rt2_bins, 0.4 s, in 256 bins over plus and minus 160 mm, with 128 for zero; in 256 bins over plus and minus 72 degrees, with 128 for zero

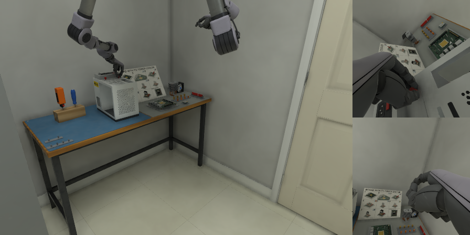R 418 -141 1331, 13 60 -79, 75 46 47, 0, tips 33 78 95, 26 110 121, 5 40 64, -11 38 58, -27 36 55. L 421 457 1021, 9 15 -98, -94 35 -3, 4, tips 16 -37 124, 21 -55 126, 5 -57 125, -12 -42 56, -28 -39 52. Base. Camera -925 -478 1353, 87 31 -38, 34 -94 1

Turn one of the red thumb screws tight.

0 128 128 128 128 128 128 255 128 128 128 128 128 128 128 128 128 128 128 128 128 128 128 127 128 127 129 131 109 255 128 128 128 128 128 128 128 128 128 128 128 128 128 128 128 128 128 128
